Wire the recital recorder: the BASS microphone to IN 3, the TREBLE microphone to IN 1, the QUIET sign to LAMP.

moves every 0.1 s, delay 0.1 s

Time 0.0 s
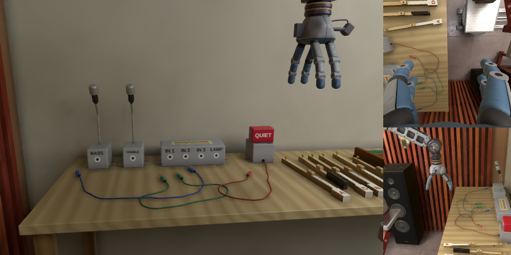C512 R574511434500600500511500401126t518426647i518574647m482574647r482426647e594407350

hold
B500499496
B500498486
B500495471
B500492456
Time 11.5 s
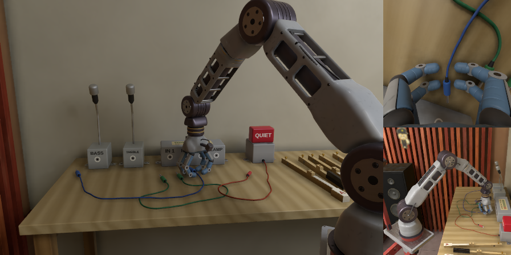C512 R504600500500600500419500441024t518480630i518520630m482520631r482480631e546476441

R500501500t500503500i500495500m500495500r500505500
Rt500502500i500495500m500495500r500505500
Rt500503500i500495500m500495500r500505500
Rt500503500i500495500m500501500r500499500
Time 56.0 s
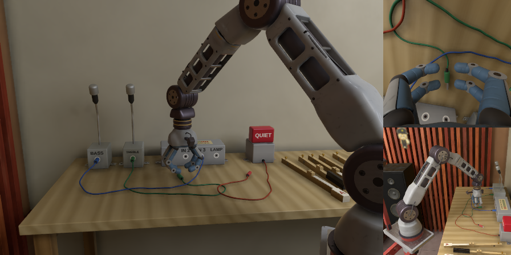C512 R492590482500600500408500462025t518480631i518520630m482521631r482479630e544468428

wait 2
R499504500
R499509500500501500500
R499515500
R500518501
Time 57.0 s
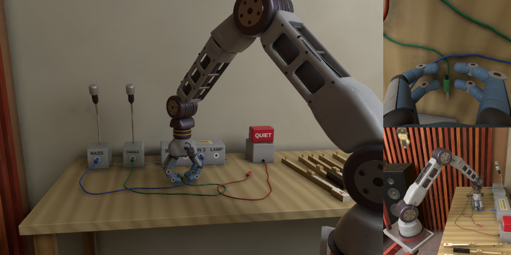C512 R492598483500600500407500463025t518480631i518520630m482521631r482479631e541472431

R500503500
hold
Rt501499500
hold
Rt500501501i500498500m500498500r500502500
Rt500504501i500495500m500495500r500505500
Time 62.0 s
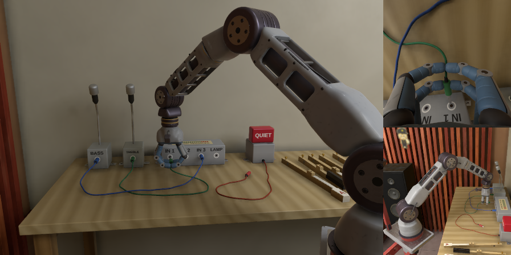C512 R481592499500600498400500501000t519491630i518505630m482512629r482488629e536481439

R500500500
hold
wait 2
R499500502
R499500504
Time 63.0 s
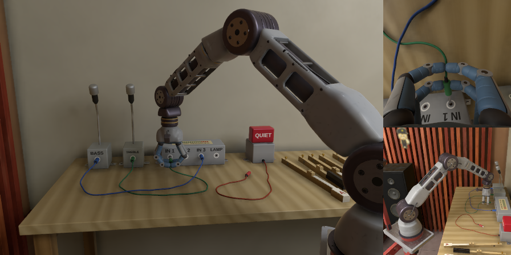C512 R481592501500600499400500501000t519491631i518504631m482512629r482488629e536482439

R499500506
R499500506
R499500506
R499500506
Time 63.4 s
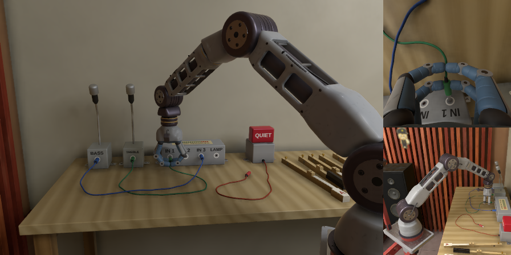C512 R481592503500600499400500501000t519491631i518505631m482512629r482488629e536484441

R499499506
R499500506
R499500507
R499500507
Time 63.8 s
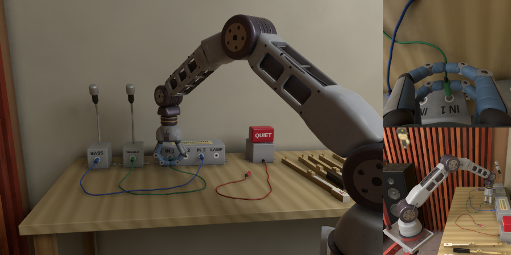C512 R480592505500600499400500501000t519491631i518505631m482512629r482488629e535485442

R499499507
R499499508
R499500509
R499500509
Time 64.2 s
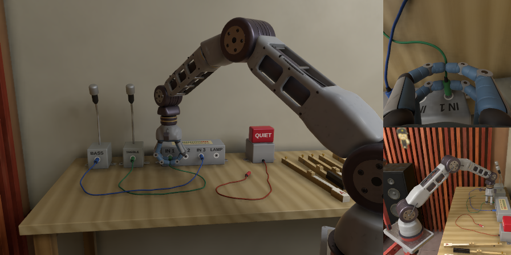C512 R480592507500600499400500501000t519491631i518504631m482511629r482487629e535487443

R499499509
R499499509
R499499509
R498499511
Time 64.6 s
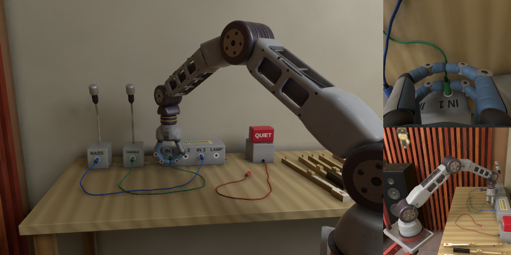C512 R480592509501600499400501501000t519491631i518505631m482511629r482487629e535488444

R498499513
R500501501500500500500
R500500499
Rm500476483
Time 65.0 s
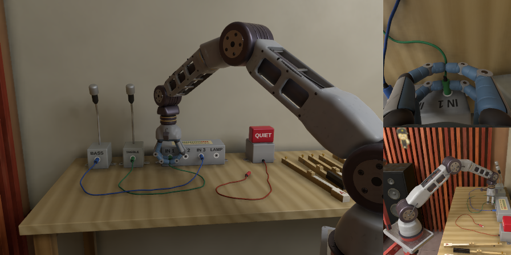C512 R480592509501600500400501501000t519491631i518505631m482511629r482487629e535488444

hold
hold
hold
R500500502500500501500m500476482
R500499501
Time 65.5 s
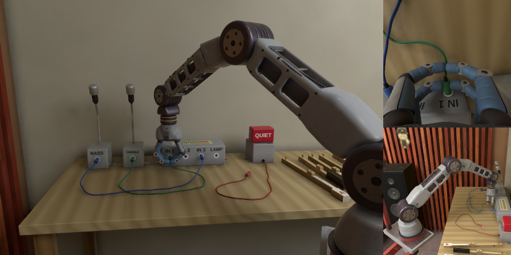C512 R480592509501600499400501501000t519491631i518505631m482511629r482487629e535488444

R501499500
R501499499
hold
hold
R500500499t499516487i500476480m500478484r500524484
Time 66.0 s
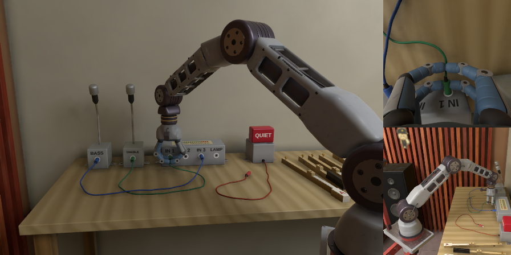C512 R480592509500600499400500501000t519491631i518505631m482511629r482487629e535488444

Rt499506494i500490491m500489493r500513493
Rt499493499i500509498m500504500r500498500
Rt499488500i500516500m500509501r500493501
R500500499t500488501i500518501m500510501r500492501
Rt500493501i500511502r500493501
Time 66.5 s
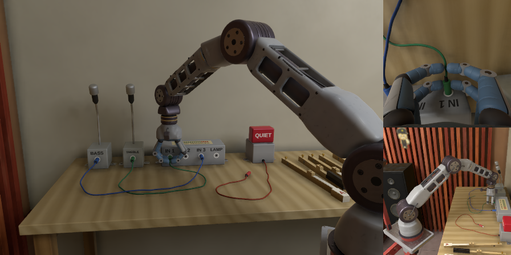C512 R480592509500600499400500501009t518485630i518511629m482515629r482485630e535488444

Rt500499500i500504500m500502500r500497500
R500499499
R501495496i500499500m500499500r500501500
R502490492
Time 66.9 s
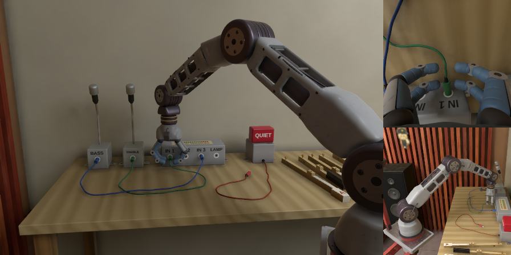C512 R480592509500600499400500501026t518479631i518521630m482521630r482479630e535487444

R507484487500501500500
R515482483500503500500
R529485483500506500500
R542492486500509500500
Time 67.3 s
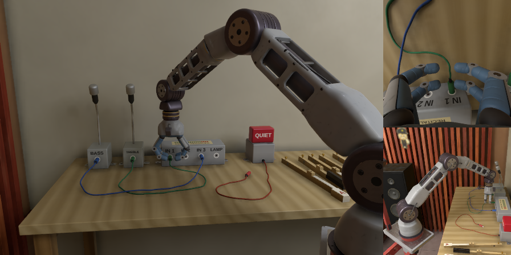C512 R483586504500600499400500503025t518480630i518520630m482521630r482480630e538481439

R550497490500511499500
R551500492500512499500
R551502493500512499500
R551502493500512500500
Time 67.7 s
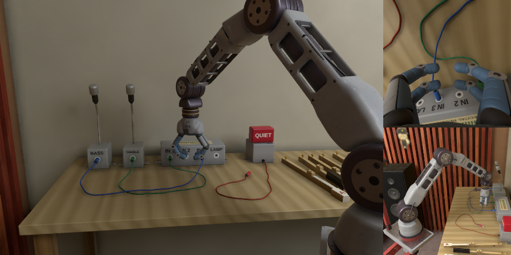C512 R502584499500600500402500517025t518480630i518520630m482521630r482480630e549470434

R551502493500512500500
R552502493500512500500
R551503492500511499500
R550505492500511499500
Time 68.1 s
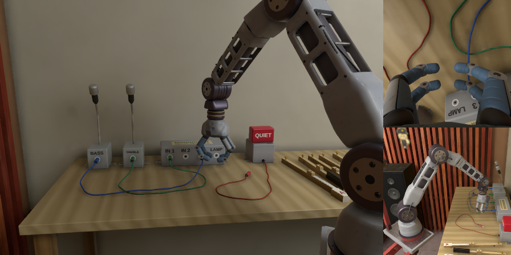C512 R523585496499600500406499534025t518480630i518520630m482521630r482480630e560463431

R545508492500509499500
R538509493500508500500
R528509494500505500500
R520508495500503499500
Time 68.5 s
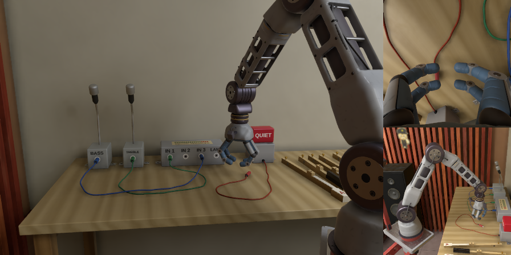C512 R542588492500600500412500547025t518480630i518520630m482521630r482480630e569459429

R511505497500502499500
hold
hold
hold
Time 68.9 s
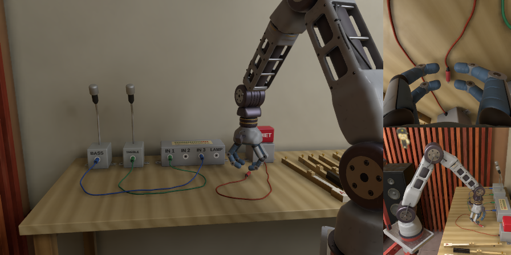C512 R548590491500600500413500550025t518480630i518520630m482521630r482480630e571458429

hold
hold
R500500501
hold
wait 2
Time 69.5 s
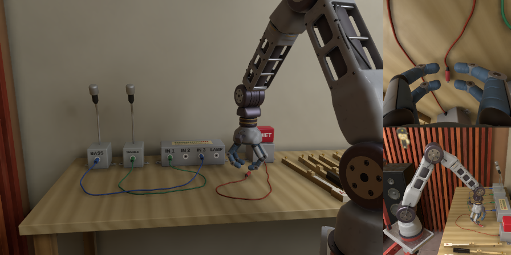C512 R547590491500600500413500550025t518480630i518520630m482521630r482480630e571459429

R499504500
R499509500
R499514499499499500500
R500517499
R500517500500500500500
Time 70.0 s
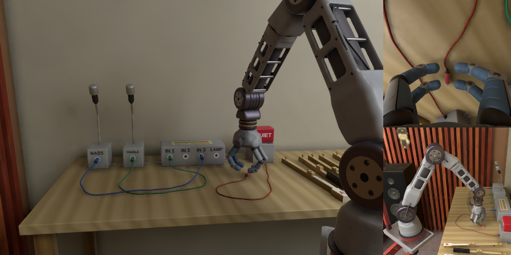C512 R547593491500600500413500549025t518480630i518520630m482521630r482480630e570460431

R500515500
R500510500
R500506500
hold
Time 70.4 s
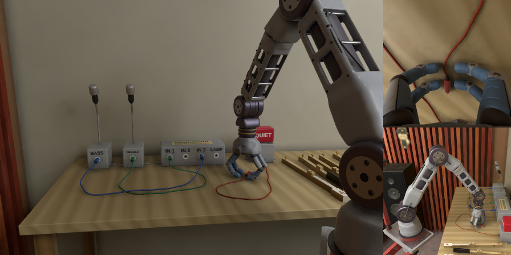C512 R547599491500600500413500549025t518480630i518520630m482521630r482480630e569463435

hold
R500500500
hold
Rt500501500i500498500m500499500r500502500
R500501500t500504500i500495500m500495500r500505500
R500502500t500504500
Rt500504500i500495500m500495500r500505500
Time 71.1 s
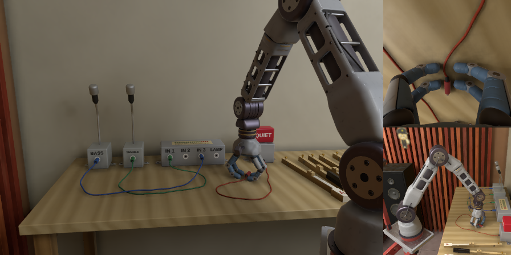C512 R547600491500600500413500549021t518481630i518518630m482519630r482481630e569463435

Rt500503500i500495500m500496500r500505500
Rt500503500m500496500r500505500
Rt500503500i500495500m500496500r500505500
Rt500503500i500496500m500496500r500502500
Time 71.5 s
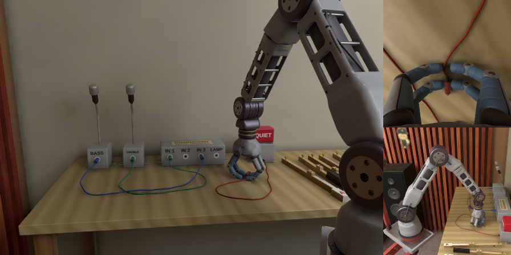C512 R547600491500600500413500549011t518486630i518513630m482514630r482487630e569463435

Rt500504500i500496500m500501500r500499500
Rt500504500i500496500m500501500
Rt500504500i500496500
Rt500504500i500496500
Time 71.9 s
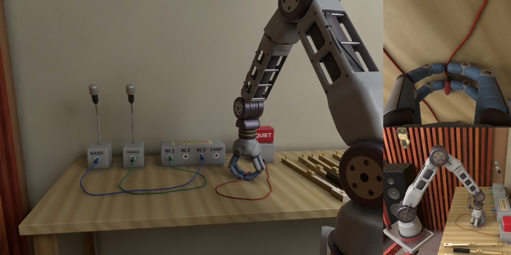C512 R547600491500600500413500549002t518490630i518508630m482514630r482488630e569463435

Rt500504500i500495500
Rt500504500
Rt500500499i500499499
Rt500507494i500488492m500489494r500511494
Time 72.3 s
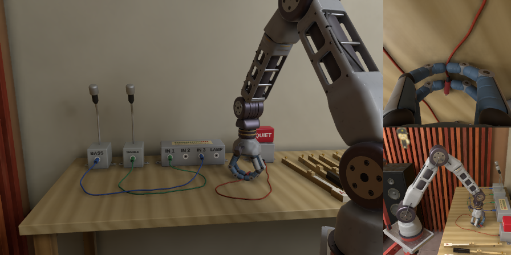C512 R547600491500600500413500549000t518492631i518507631m482514630r482487630e569463435

Rt500514490i500479484m500479487r500521487
Rt500518486i500473478m500474481r500526481
Rr500524482
hold
